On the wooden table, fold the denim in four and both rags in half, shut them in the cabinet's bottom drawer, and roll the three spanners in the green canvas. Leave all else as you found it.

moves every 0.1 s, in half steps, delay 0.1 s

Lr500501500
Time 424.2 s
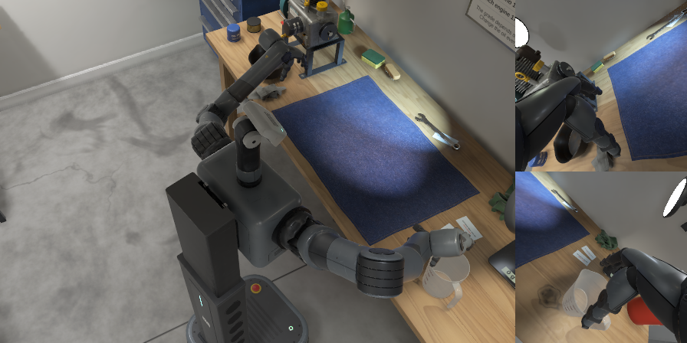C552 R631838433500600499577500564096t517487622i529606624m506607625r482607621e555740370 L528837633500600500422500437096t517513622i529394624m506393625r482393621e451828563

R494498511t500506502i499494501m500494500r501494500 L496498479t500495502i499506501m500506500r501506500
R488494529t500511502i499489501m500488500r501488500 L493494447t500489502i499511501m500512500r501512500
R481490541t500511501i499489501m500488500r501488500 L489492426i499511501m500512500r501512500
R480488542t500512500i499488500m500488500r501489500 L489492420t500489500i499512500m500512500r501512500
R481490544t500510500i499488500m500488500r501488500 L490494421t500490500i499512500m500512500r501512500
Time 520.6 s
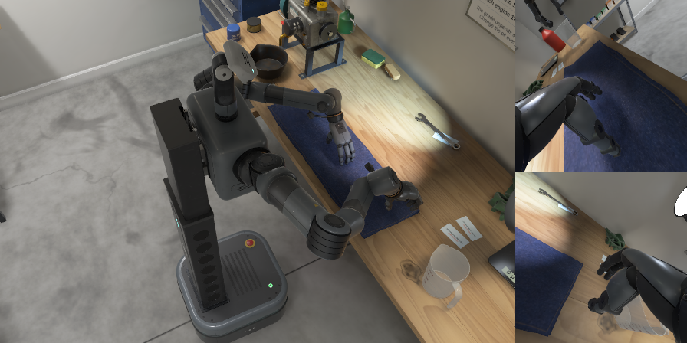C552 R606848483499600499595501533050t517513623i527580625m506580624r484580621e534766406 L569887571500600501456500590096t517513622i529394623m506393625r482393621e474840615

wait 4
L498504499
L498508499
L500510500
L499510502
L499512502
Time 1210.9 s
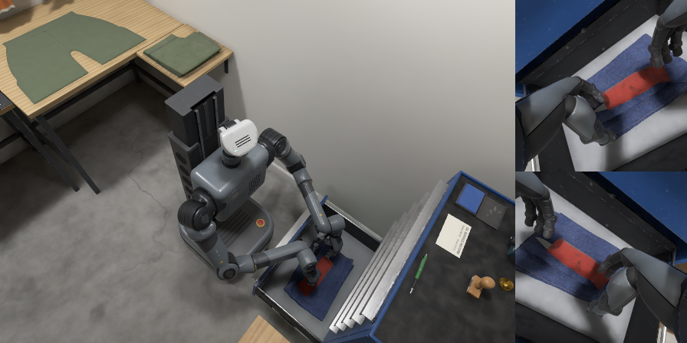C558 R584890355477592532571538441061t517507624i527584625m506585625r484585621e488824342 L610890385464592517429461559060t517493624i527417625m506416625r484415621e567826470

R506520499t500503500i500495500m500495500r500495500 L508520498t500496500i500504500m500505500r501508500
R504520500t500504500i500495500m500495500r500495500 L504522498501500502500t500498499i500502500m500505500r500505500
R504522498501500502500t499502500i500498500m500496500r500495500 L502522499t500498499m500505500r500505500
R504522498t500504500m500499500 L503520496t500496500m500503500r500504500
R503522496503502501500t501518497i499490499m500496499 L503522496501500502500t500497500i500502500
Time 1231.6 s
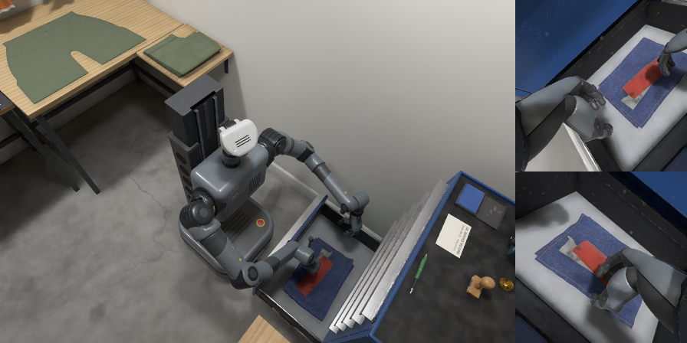C558 R585899367476592532583536458034t517524623i526573624m506575624r485576621e506801327 L632874405466592517446466577039t517481624i526425624m506425624r485424621e576815482

R492500446496480497500
R490500447496480497500
R490500447495480498500e495476478
R491500448495482498500t500503500i500498500m500496499r500496500
R490504451498484496500t500504500i500496500m500495499r500495500
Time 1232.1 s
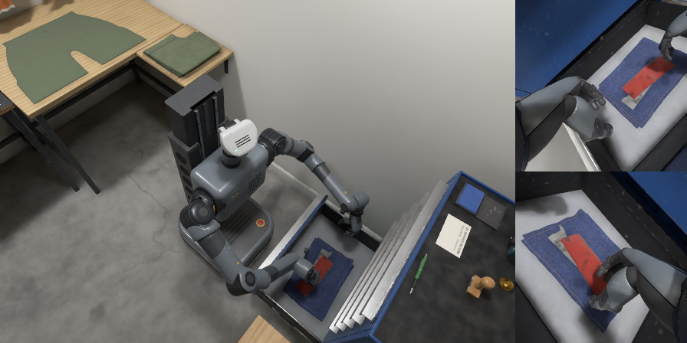C558 R583899352473593523591533474039t517519624i526575624m506575625r485575621e503796320 L632874405466592517446466577039t517481624i526425624m506425624r485424621e576815482

R486510453500486496500t500504500i500496500m500496500
R487510455500486496500t500503499i500499500m500499500
R488510456498486496500t501510498i500495499m500498499
R487510455498486496500t500502500i500499500m500499500
R486512456500486496500t500506499i500496499m500498499
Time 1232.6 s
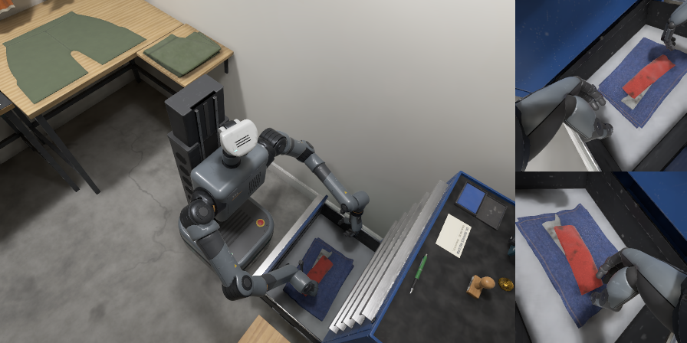C558 R579901339473595518595529486026t517527623i526570624m506570624r485571621e500794316 L632874405466592517446466577039t517481624i526425624m506425624r485424621e576815482

R487510455500486496500t499495501i500501501m500501501e497488490
R486510456500488496500e500486491
R487510457500488496500
R487510459500488496500
R493506474499492498500
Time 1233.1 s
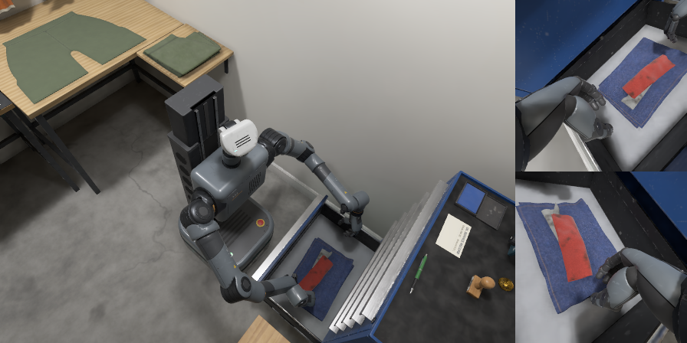C558 R575905326476596514597524499030t516524623i526570625m506570625r485571621e499791313 L632874405466592517446466577039t517481624i526425624m506425624r485424621e576815482

R497502490
hold
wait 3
R499502503
hold
hold
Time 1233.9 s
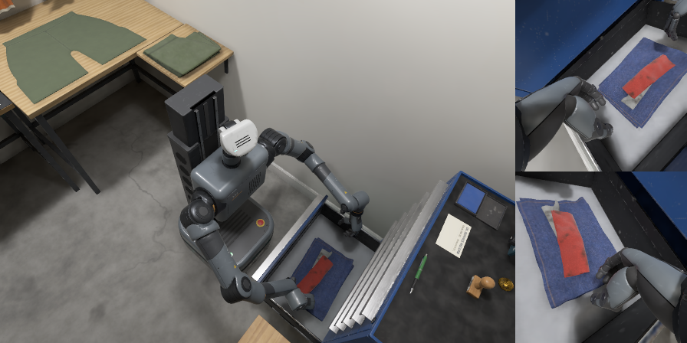C558 R575905325476596514597525500030t516524623i526570625m506570625r485571621e499791313 L632874405466592517446466577039t517481624i526425624m506425624r485424621e576815482

hold
L492512489500498496500t500506500i501494500m500494500r500495500
L485526476499494494500t500512500i501488500m500488500r499489500
L483530473498494492500t500515500i501486500m500486500r499486500
L486530473498494492500
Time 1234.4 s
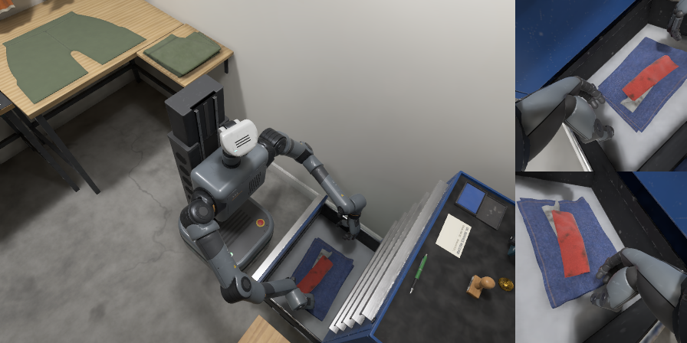C558 R575905325476596514597525500030t516524623i526570625m506570625r485571621e499791314 L630878402468593516443468576054t517488624i527417624m506418624r484417621e574817481

L483530473496494493500
L483530473496494493500t500502500
L483530473498494492500
L485530472498494492500
L485530472498494492500
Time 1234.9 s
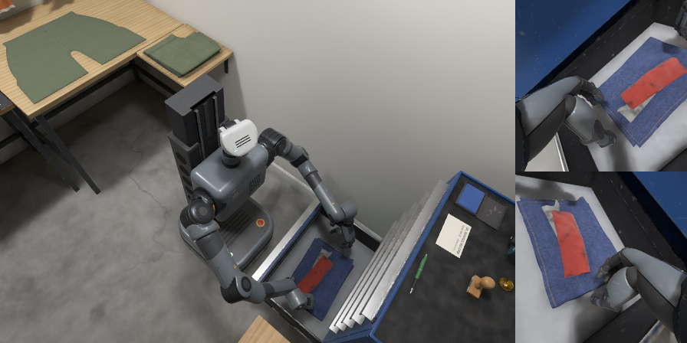C558 R575905325476596514597525500030t516524623i526570625m506570625r485571621e499791314 L626886394474596512437474573070t517497624i527411624m506410624r484410621e570821478

L483530473498494492500
L483530473496494493500
L486530473496494493500t500502500i500497500m500497500r500498500
L487532475498494492500t500508500i501492500m500492500r499492500
L491536478499494489500t500511500i501491501m500488501r499490500
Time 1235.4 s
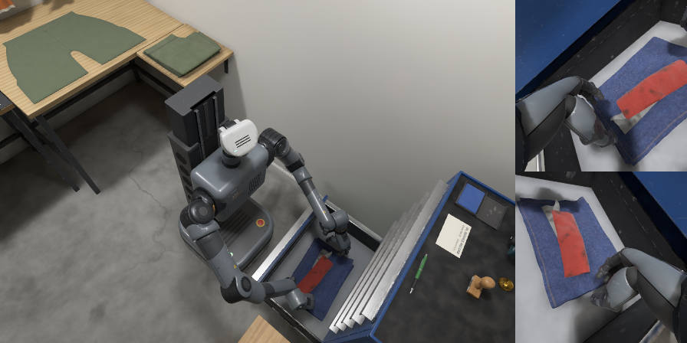C558 R575905325476596514597525500030t516524623i526570625m506570625r485571621e499791313 L622894386480598509431480570072t517498624i528409624m506409624r483409621e565826473

L495536478499494489500r499491500
L495536478497494490500i500495500m500495500
L495536478496494488500
L493536479498494488500
L492536477499494489500
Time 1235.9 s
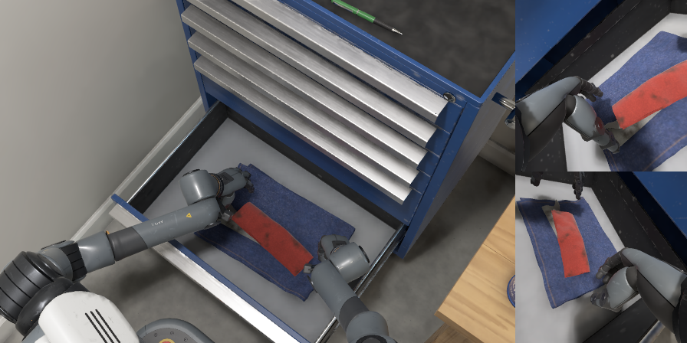C566 R524906362487596475497525597030t516524623i526570625m506570625r485571621e538792286 L468905406494599489436488424093t517508623i529399625m506398625r483399621e383831344

L522534496510494497500
L513522498
L504506498504500500500
hold
L500500500500500500500
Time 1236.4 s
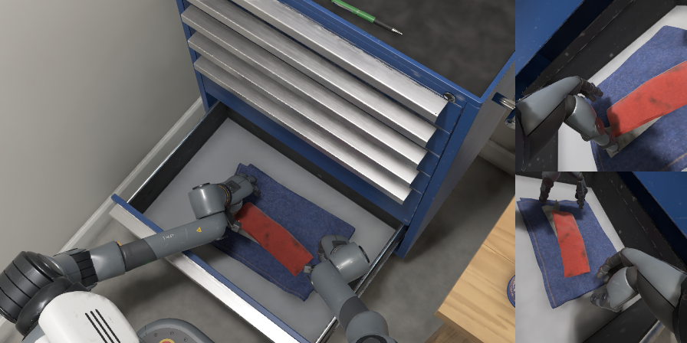C566 R524906362487596475497525597030t516524623i526570625m506570625r485571621e538792286 L471911406495600495438493421093t517508623i529399625m506398625r483399621e389833340

hold
hold
Le493496508
L500498500e483486529
L502498499e477476547
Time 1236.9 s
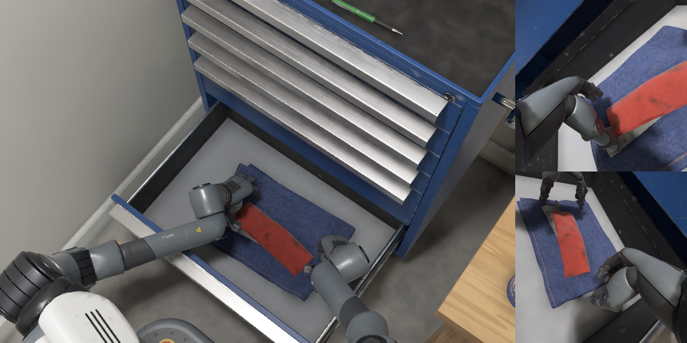C566 R524906362487596475497525597030t516524623i526570625m506570625r485571621e538792286 L472911406495600495439493421093t517508623i529399625m506398625r483399621e388832343

Le477470556
Le480466559
Le486462558
Le491460558
Le496460555
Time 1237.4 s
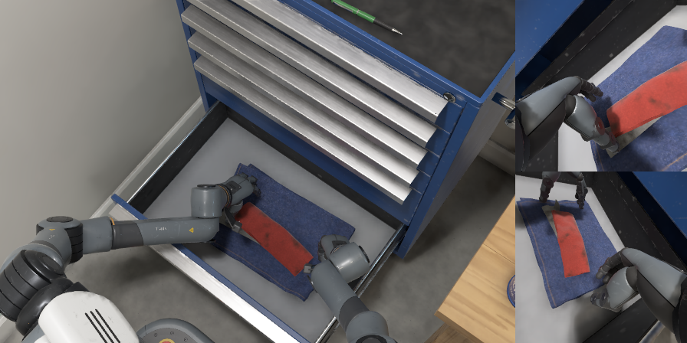C566 R524906362487596475497525597030t516524623i526570625m506570625r485571621e538792286 L472911406495600495439493421093t517508623i529399625m506398625r483399621e384825355

Le501458551
Le508458547
Le511458546
Le514460542
hold
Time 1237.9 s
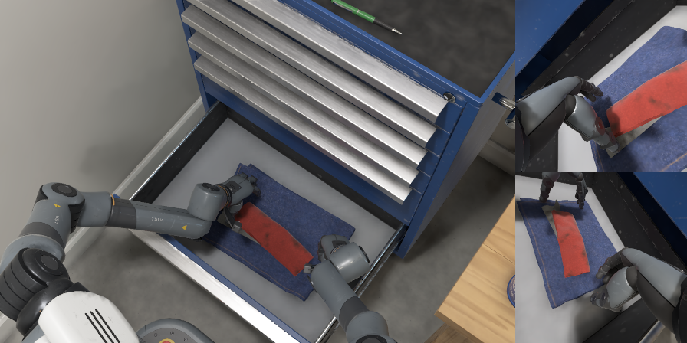C566 R524906362487596475497525597030t516524623i526570625m506570625r485571621e538792286 L471911406495600495439493421093t517508623i529399625m506398625r483399621e385814369

hold
hold
hold
L503506501501500497500t500503499i500497499m500496500r500496500e504500500
L505512502503500496500t500504499i500496499r500495500
L505514502m500496500
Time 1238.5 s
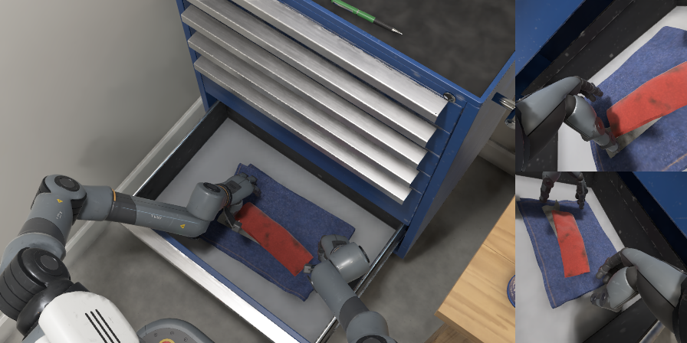C566 R524906362487596475497525597030t516524623i526570625m506570625r485571621e538792286 L472912406496600495439494421096t517509623i529397624m506397625r482397621e387811371

L503514501503500496500
L504514504
L506514504503500496500
L506512504504500498500
L504514500504500498500
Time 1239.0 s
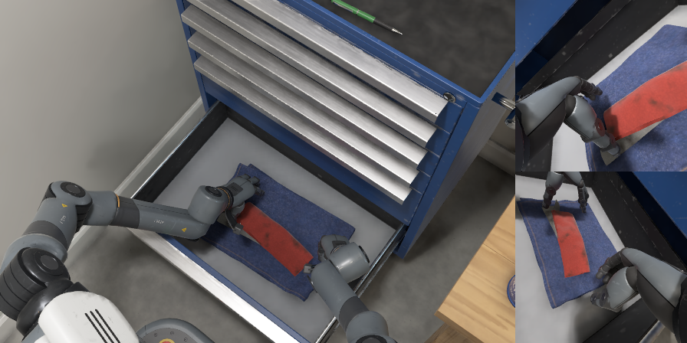C566 R524906362487596475497525597030t516524623i526570625m506570625r485571621e538792286 L473916407499600498438498421096t517512622i529395624m506394625r482394621e389815368

hold
hold
hold
L500500500
hold
L500504500
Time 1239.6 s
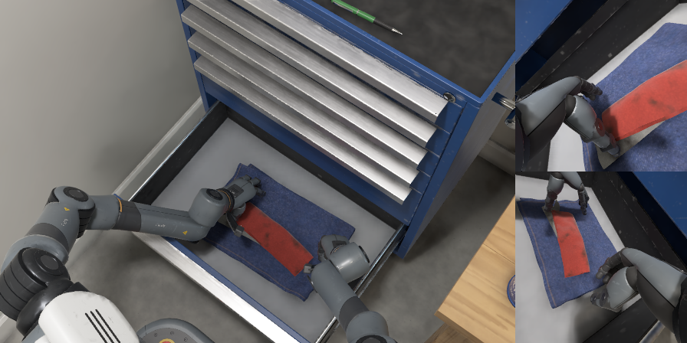C566 R524906362487596475497525597030t516524623i526570625m506570625r485571621e538792286 L474918407499600499439499421096t517512622i529395624m506394625r482394621e389816367

L500508500
L500510500
L501508502
L501508502
L500508500
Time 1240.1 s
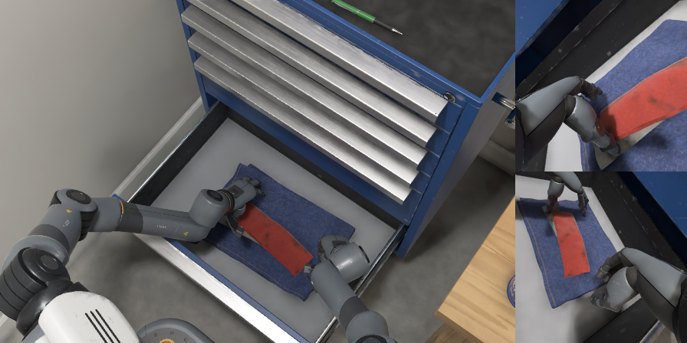C566 R524906362487596475497525597030t516524623i526570625m506570625r485571621e538792286 L474920407499600499438499421096t517512622i529395624m506394625r482394621e390817366

L498510501
L501510502502502499500
L502506504
L504500504500500500500
L506498508
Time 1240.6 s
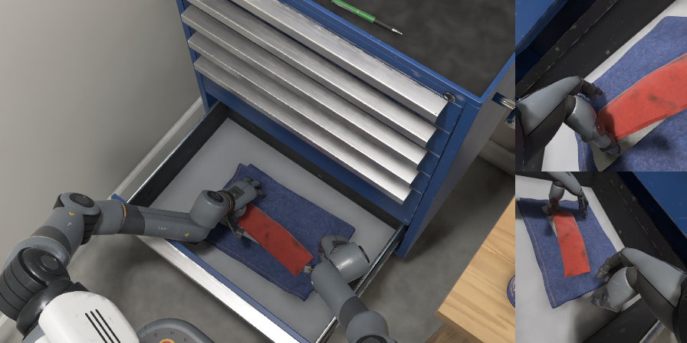C566 R524906362487596475497525597030t516524623i526570625m506570625r485571621e538792286 L474922408500600500438500422096t517512622i529395624m506394625r482394621e392818365

L506500508
L506500508
L505498506
L504498509
L506500508
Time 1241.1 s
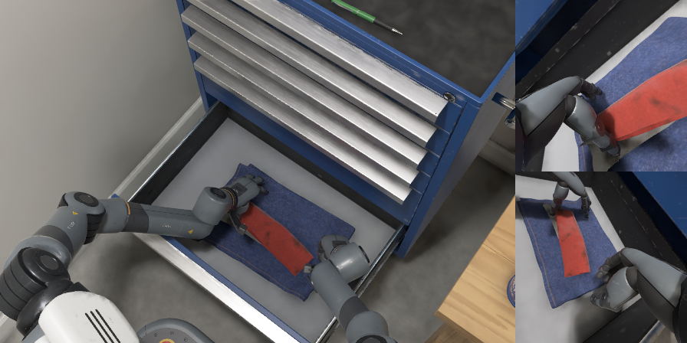C566 R524906362487596475497525597030t516524623i526570625m506570625r485571621e538792286 L476921410500600499438499422096t517512622i529395624m506394625r482394621e394818365

L506500508
L505498506
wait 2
L500500500
hold
Lt500499501i500502501m500503500r500502500
L503498501t500497501m500501500r501506500
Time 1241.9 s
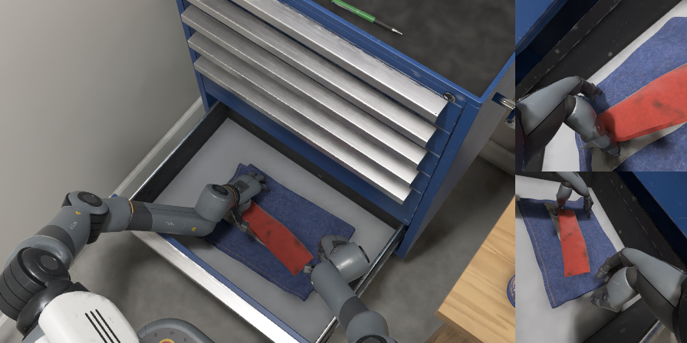C566 R524906362487596475497525597030t516524623i526570625m506570625r485571621e538792286 L477921411500600500438499422096t517512622i529395624m506394625r482394621e396818365

L504496503t500487503i500507502m500504500r501507500
L504494504t500495501i500503501m500501500r500503500
L504492504t500501500i500500501r500498500
L504492504
L502494504t500499500i500502500m500503500r500503500
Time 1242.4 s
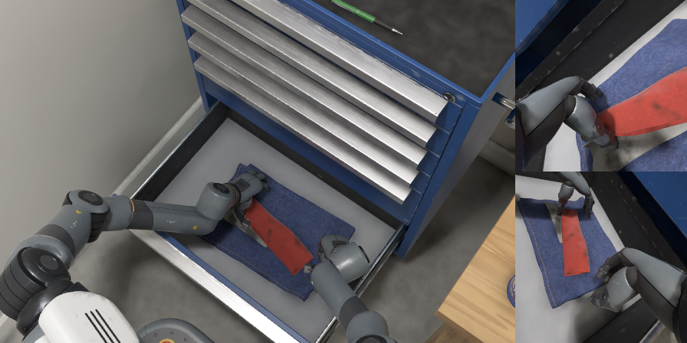C566 R524906362487596475497525597030t516524623i526570625m506570625r485571621e538792286 L478920412500600500438499422091t517505624i529399625m506397625r483399621e397818366

L502494504i500504500m500505500
L504492503i500503499m500505500
L503490501t500498500m500504500r500502500
L501490502i500498498m500502500
L502490504t500499500i500496499r500504500
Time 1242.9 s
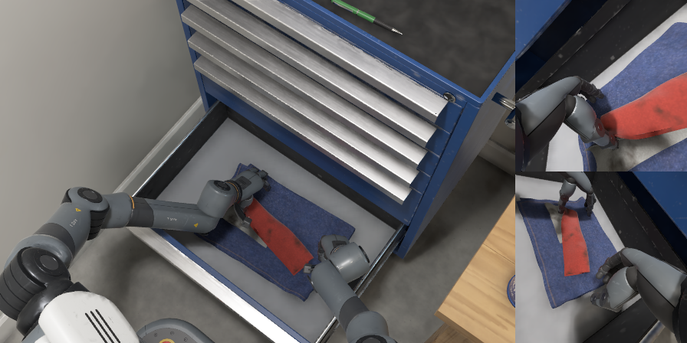C566 R524906362487596475497525597030t516524623i526570625m506570625r485571621e538792286 L479918413500600499438499422084t517504624i528404626m506402625r483402621e396817367

L502490504t500492501i500502501m500503500r500506500
L503492501t500496500i499505500m500505500r500504500
L500492500i500505500m500505500r500504500
L500494500t500499499m500504500
L501494502t500499500m500501500r500503500
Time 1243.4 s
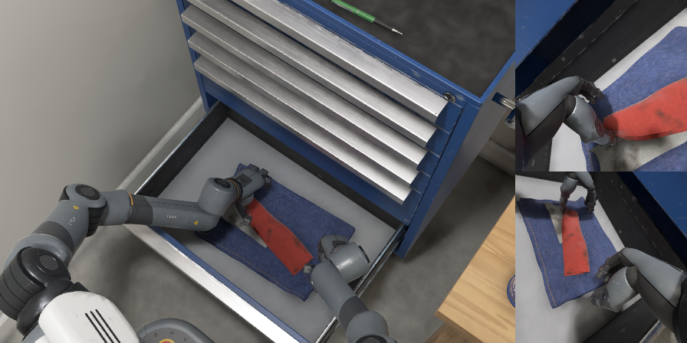C566 R524906362487596475497525597030t516524623i526570625m506570625r485571621e538792286 L479916413500600500438499422075t517499624i528407625m506407625r483407621e395815368

L501494502t500486501i499508501m500505500r500504500
L500494500t500499500i500502500m500501500r500499500
Lt500496500i500502500m500502500r500503500
L500498500t500506499i500498499m500498500r500498500
hold
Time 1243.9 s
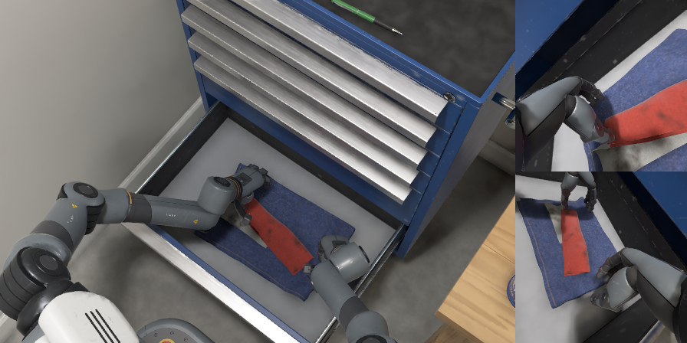C566 R524906362487596475497525597030t516524623i526570625m506570625r485571621e538792286 L479915413500600500438499422067t517493624i527410625m506410625r484410621e395815369

hold
L500498496t500504500i500497500m500497500r500497500
L502496490t500508500i501493500m500493500r499493500e496494504
L501494488
L501494488502498499500
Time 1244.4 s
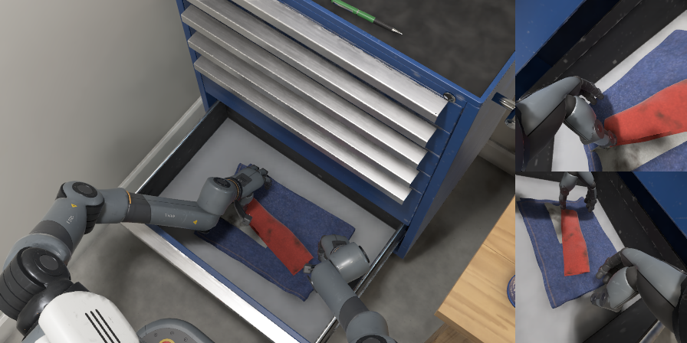C566 R524906362487596475497525597030t516524623i526570625m506570625r485571621e538792286 L479914413500600500438499421077t517500624i528407625m506407625r483407621e394814369

L501494488
L501496488t500503500i500497500m500497500r500497500
L504502489t500507499i500496500m500492500r499492500
L506508486m500493500
L509510487i500496500
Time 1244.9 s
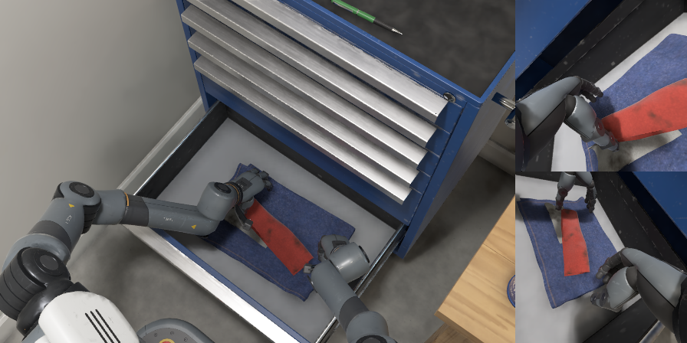C566 R524906362487596475497525597030t516524623i526570625m506570625r485571621e538792286 L480913409500600500439500421091t516507623i528400625m506400625r483400621e393814369

L509510487
L509510487
L507510488r500501500
L505510491t500501500i500499500m500499500r500499500
L503512496
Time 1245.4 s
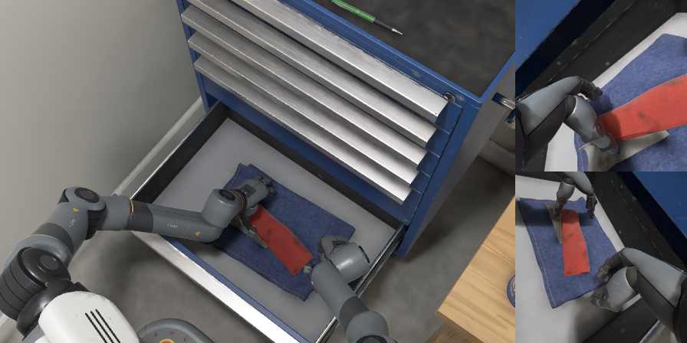C566 R524906362487596475497525597030t516524623i526570625m506570625r485571621e538792286 L482916406500600500439500421096t517511622i529396624m506395625r482395621e395817367

L500512500
L500512500
L502512499
L502510499
L500510500
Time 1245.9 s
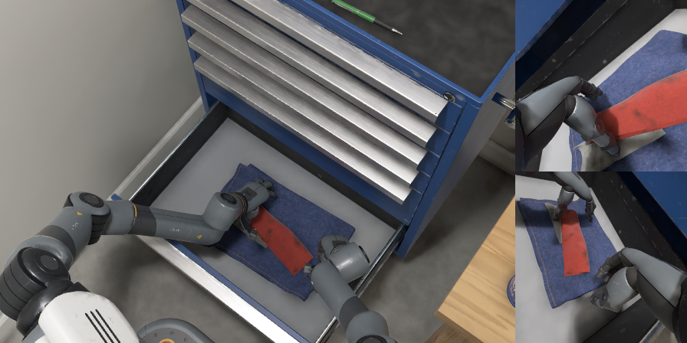C566 R524906362487596475497525597030t516524623i526570625m506570625r485571621e538792286 L482919405500600500439500421096t516512622i529396624m506394625r482394621e397819365

L502510499
L502506499
hold
hold
L501500502
L503500505
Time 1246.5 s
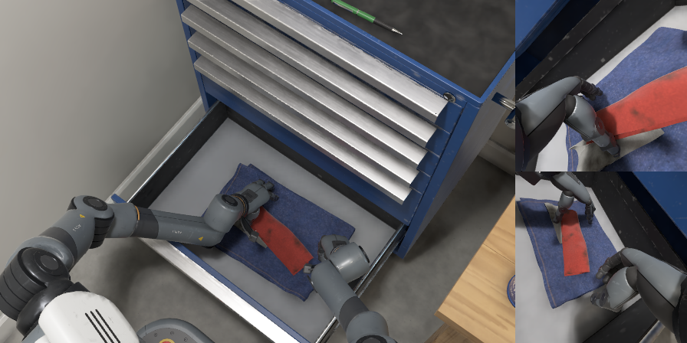C566 R524906362487596475497525597030t516524623i526570625m506570625r485571621e538792286 L483921405500600500439500421096t516512622i529396624m506394625r482394621e399820364

L505498506
L505500506
L506500508
L506500508
L506498508
